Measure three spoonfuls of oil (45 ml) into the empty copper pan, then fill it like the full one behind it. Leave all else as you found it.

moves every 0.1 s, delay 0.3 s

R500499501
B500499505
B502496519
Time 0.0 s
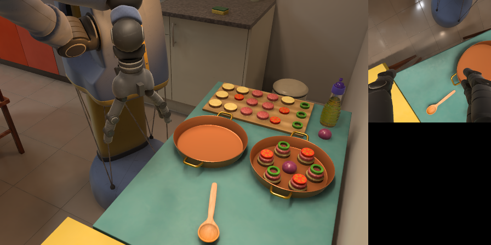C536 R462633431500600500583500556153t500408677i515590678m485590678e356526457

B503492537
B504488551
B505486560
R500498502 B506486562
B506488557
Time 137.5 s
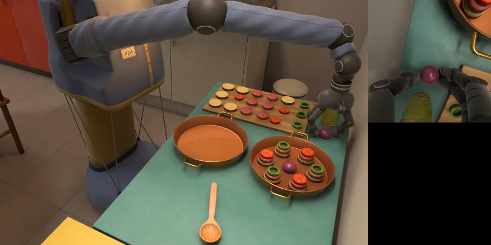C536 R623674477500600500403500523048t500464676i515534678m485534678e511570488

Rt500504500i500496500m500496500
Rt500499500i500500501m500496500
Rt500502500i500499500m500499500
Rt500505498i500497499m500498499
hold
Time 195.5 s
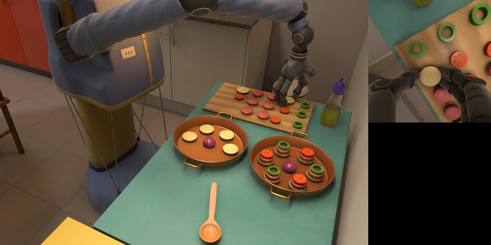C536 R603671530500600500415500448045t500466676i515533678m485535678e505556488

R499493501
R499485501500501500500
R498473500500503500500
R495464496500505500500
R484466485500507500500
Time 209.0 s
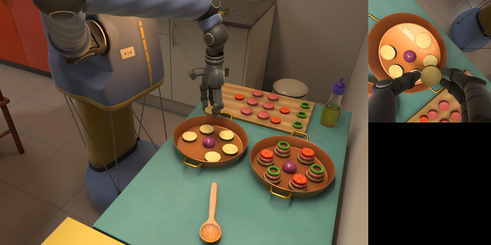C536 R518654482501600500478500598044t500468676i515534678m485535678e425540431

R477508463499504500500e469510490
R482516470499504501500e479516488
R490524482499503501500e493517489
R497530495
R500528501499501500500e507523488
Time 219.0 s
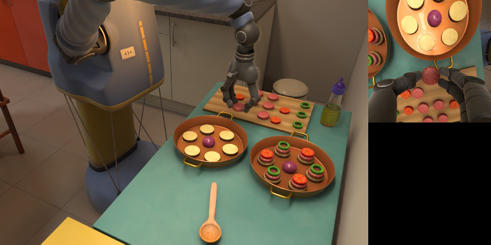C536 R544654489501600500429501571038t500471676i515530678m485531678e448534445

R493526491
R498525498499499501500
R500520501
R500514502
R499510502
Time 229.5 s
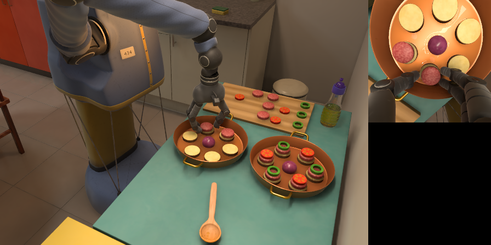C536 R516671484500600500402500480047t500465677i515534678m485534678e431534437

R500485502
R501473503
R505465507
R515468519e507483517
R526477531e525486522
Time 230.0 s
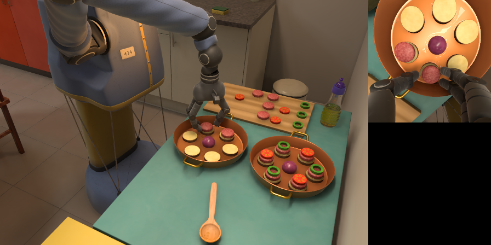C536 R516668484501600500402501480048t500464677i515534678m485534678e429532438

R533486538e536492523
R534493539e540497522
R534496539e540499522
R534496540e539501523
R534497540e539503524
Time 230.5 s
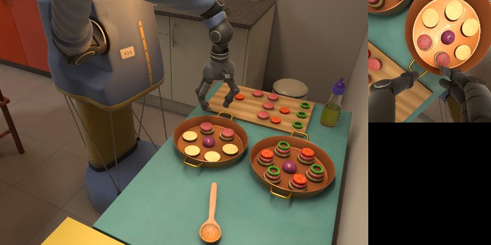C536 R526654496500600500402500480048t500464677i515534678m485534678e437524448

R534498540e538504525
R534500540e538505526
R534501541e538506527
R535502540e537507528
R535502539e535509529
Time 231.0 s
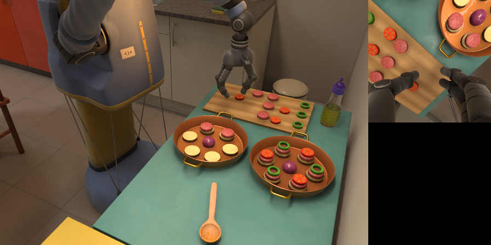C536 R545653517500600500402500480048t500464677i515534678m485534678e459524463

R534503539e534510530
R532505538e533511530
R525511530e528513523
R517518521
R508518510
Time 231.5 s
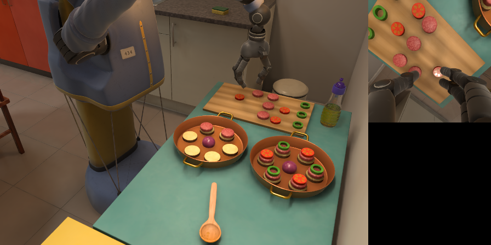C536 R565655538500600500402500480048t500464677i515534678m485534678e479527480

R502513503
R499506501
hold
hold
hold
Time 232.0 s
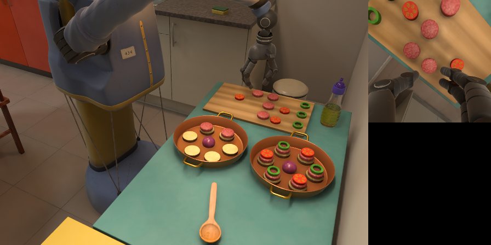C536 R573663547500600500402500480048t500464677i515534678m485534678e489533488

R501503496t500497500i500503500m500503500
R503508493
R503514493t500498500
R502517495
R501514498
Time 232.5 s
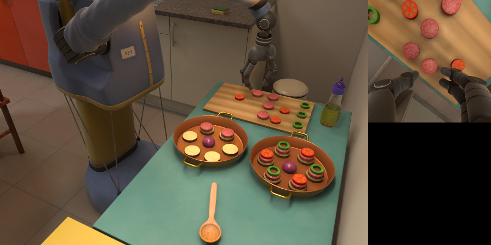C536 R573664547500600500402500480049t500463677i515535678m485535678e489534487

R500508500
R499503501
hold
hold
Rt500504500i500496500m500496500
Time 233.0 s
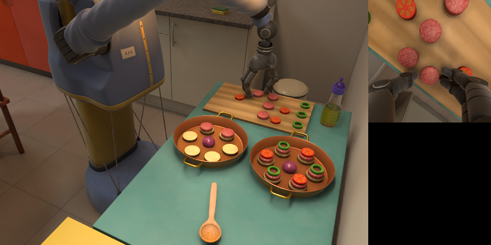C536 R574671544500600500402500480053t500462677i515537678m485537678e492538485

Rt500505500i500495500
Rt500505500m500496500
Rt500505500i500495500m500496500
Rt500505500i500495500m500496500
Rt500505500m500496500
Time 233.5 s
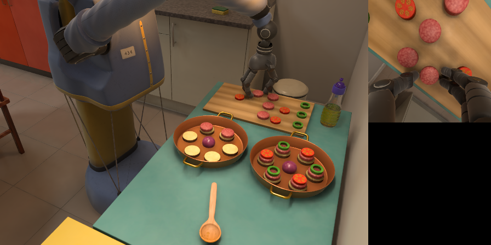C536 R574671544500600500402500480048t500464677i515535678m485534678e492538485

Rt500501500i500495500m500496500
Rt500503499i500499500m500499500
Rt500506498i500497499m500497499
hold
Ri500496499m500496499
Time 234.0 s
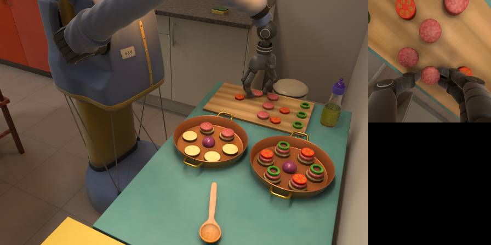C536 R574671544500600500402500480040t500468677i515530678m485531678e492538485

hold
Rt500505499
hold
hold
R500494501
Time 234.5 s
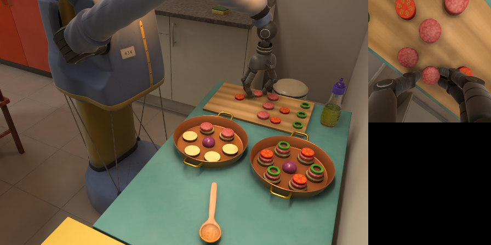C536 R574671544500600500402500480038t500470676i515530678m485530678e492538485

R500486501
R498473500500497500500e490484504
R495464497500493500500e483478503
R484466487500490500500e475477493
R473475475500488500500
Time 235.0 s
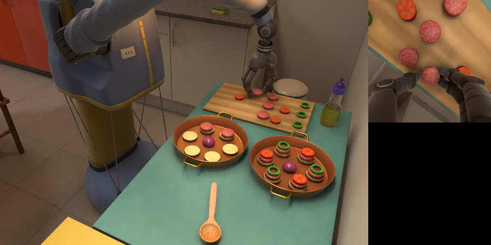C536 R574669544500600500402500480038t500470676i515530678m485530678e491537485

R466485468500488500500
R463492466500488501500
R462496466500488501500e465489474
R463496466500488501500
R463496466499488501500
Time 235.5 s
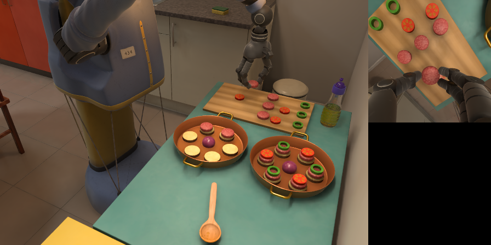C536 R564654534501600500407501462037t500470676i515530678m485530678e476525478

R463497465499488500500
R463497465500488500500e461494477
R462498465500488501500e461495479
R463499466499488501500e462497480
R463501466499488501500e462499480
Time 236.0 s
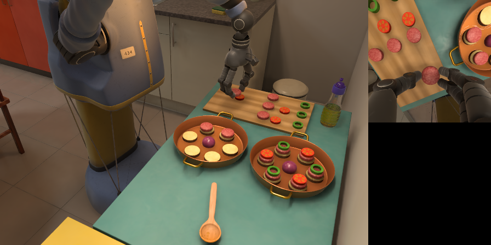C536 R543653515501600500419501442037t500470676i515530678m485530678e454520463

R463501466500488501500e460500480
R463502466500488501500e460505478
R463502466499488501500e460517468
R463503466499488501500e460523466
R465506467499488500500e461529465
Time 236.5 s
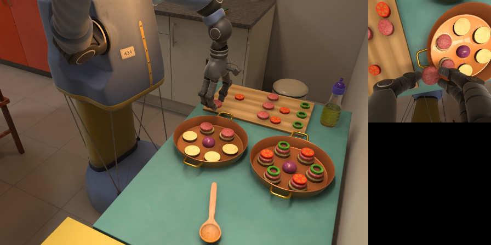C536 R522653495501600501434501425037t500470676i515530678m485530678e431518452

R469509471499488501500e466526471
R480518481499491501500e484525477
R491526492499494501500e501532476
R497526499499496501500e508528481
R499520501
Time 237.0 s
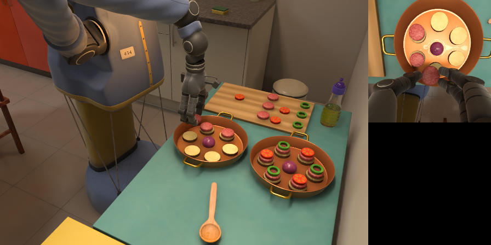C536 R503657476501600501453501411037t500470676i515530678m485530678e409530435

R500513502499499500500
R500510501
R500505501500500500500
R500501501
hold
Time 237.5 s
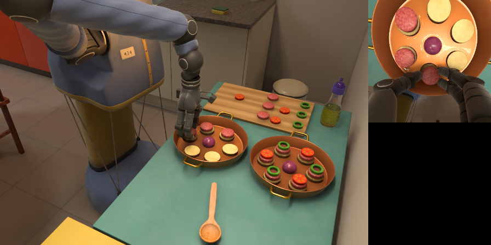C536 R500669474500600500460500408037t500470676i515530678m485530678e411540427

hold
Rt500504499
Rt500501500i500499500m500499500
Rt500499500i500501500m500501500
Rt500498500i500502500m500502500
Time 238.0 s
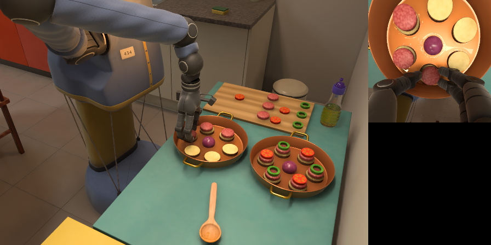C536 R500671474500600500460500408037t500470676i515530678m485530677e412541427

Rt500497500i500503500m500503500
Rt500496500i500504500m500504500
Ri500502500m500503500
Rt500497500i500502500
hold
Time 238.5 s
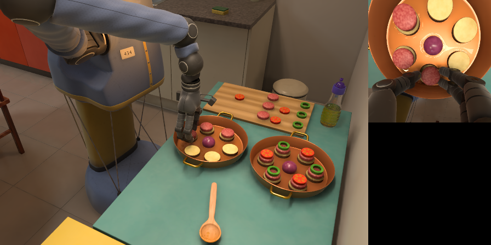C536 R500671473500600500460500408042t500468676i515532678m485532678e412541427

hold
hold
R500492501
R500483502
R502471503500503500500
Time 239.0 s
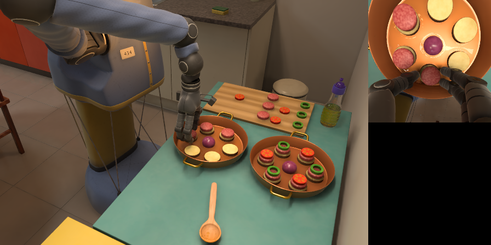C536 R500671474500600500460500408048t500464676i515535678m485535678e412541427

R508464505500506500500e495483510
R524469511500508500500e514483514
R539479518500510500500e535488516
R548489521500510501500e546493516
R550493522500510500500e548497516
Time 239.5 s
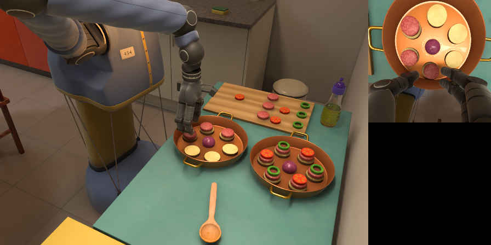C536 R502660474501600500456500410049t500464676i515535678m485535678e409536430

R548496522500511500500e546501516
R548496522500511499500e545502517
R549498522500510499500
R549499523500510499500
R549501523500511499500
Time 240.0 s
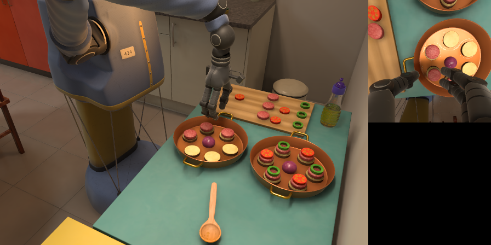C536 R527654484499600500439500421049t500464676i515535678m485535678e433531440

R549502522500511499500
R549503521500511499500e543509524
R547504521499511499500
R537511517499510499500
R525517512500508499500
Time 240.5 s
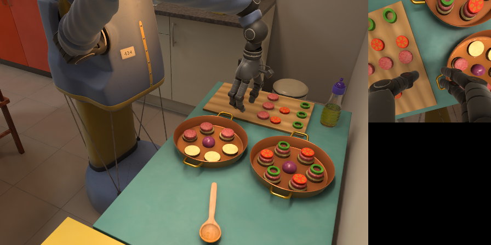C536 R554654496499600500424500435049t500464676i515535678m485535678e459535452

R512518506500505499500
R503513502
R499507501
hold
hold
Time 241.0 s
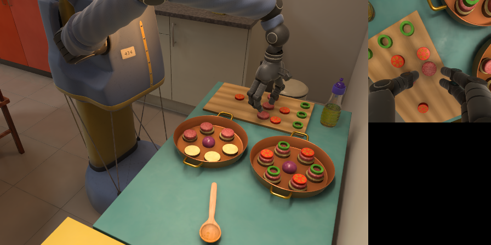C536 R571661503499600500415499448049t500464676i515535678m485535678e475541461

hold
R500504501t500498500i500502500m500502500
R500510501
R500515501
R500516501
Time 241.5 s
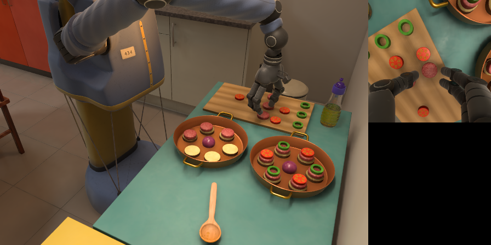C536 R571663504500600500415500448049t500464676i515535678m485535678e476542460

R499512501
R499507501
R500502501
hold
hold
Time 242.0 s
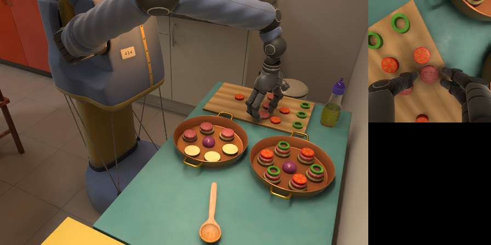C536 R571671503500600500415500448052t500462676i515536678m485537678e478547458

hold
Rt500504500i500497500m500497500
Ri500496500m500496500
Rt500504500i500496500m500496500
Rt500504500i500496500m500496500
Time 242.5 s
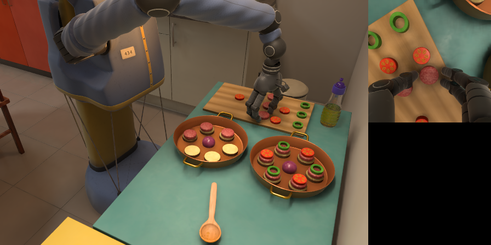C536 R571671503500600500415500448052t500462676i515537678m485537678e478547458

Rt500504500i500496500m500496500
Rt500504500i500496500m500496500
Rt500499500i500496500m500496500
Rt500501500i500500501m500500501
Rt500505499i500498500m500499500
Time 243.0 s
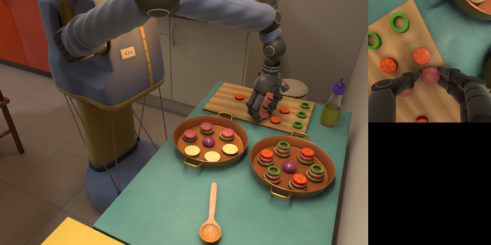C536 R571671503500600500415500448042t500467676i515531678m485531678e478547458

R500500502t500507498i500498499m500498499
Rt500507499i500496499m500497499
Rm500496499
hold
hold
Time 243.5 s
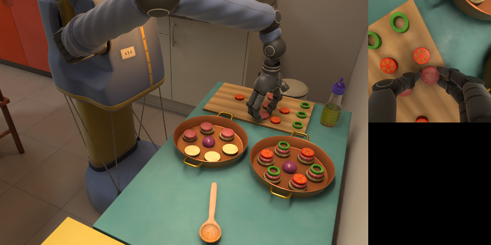C536 R571671503500600500415500448039t500469676i515530678m485530678e478547458

R500493501
R499485501
R498471499
R495462496e485480503
R485466483e476481494
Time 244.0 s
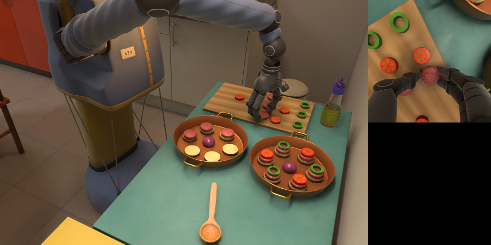C536 R571671503500600500415500448037t500470677i515530678m485529678e478547458

R475477470e468487483
R470487461e464493475
R468493459e464497474
R468496459e464499475
R468498459e464501477
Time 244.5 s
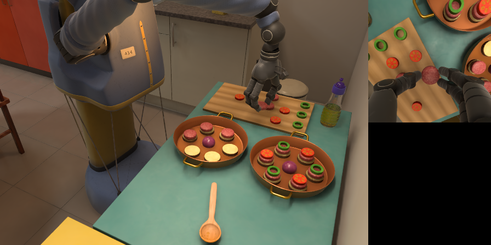C536 R565655496500600500415500448037t500470677i515530678m485529678e466537455

R467500460e464502477
R467502459e465504478
R469504461e466505480
R472508464e471508482
R481517476e483512485
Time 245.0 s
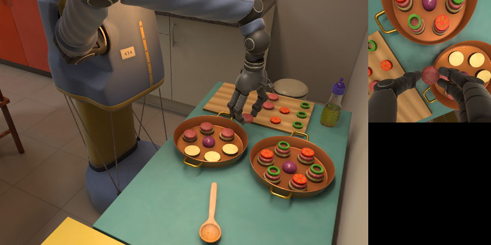C536 R547654472501600500415501448037t500470677i515530678m485529678e445536442

R490526488e497515488
R497527497e504515491
R500521500
R499515502
R499510502
